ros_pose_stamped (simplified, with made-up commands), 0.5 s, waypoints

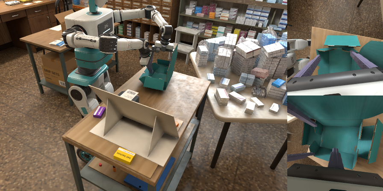R 458 31 78, 16 38 -91, 3 -92 -38, 0. L 492 149 88, -10 0 -99, 98 17 -10, 127. Base. Camera 819 -1245 811, -25 78 -58, 94 33 3
right_pose: {position: {x: 0.4580, y: 0.0311, z: 0.0778}, orientation: {x: -0.978, y: 0.002, z: -0.079, w: 0.195}}
right_gripper: {position: 0.0000}
left_pose: {position: {x: 0.4920, y: 0.1489, z: 0.0880}, orientation: {x: -0.644, y: -0.764, z: 0.031, w: 0.039}}
left_gripper: {position: 0.1270}
base: {forward: 0.0000, left: 0.0000, turn_left: 0.000}

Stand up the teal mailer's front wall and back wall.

right_pose: {position: {x: 0.3911, y: -0.0429, z: 0.0852}, orientation: {x: -0.994, y: 0.003, z: -0.031, w: 0.105}}
left_pose: {position: {x: 0.4905, y: 0.1512, z: 0.0755}, orientation: {x: -0.642, y: -0.763, z: 0.048, w: 0.057}}
left_gripper: {position: 0.1278}
base: {forward: 0.0001, left: 0.0001, turn_left: 0.001}
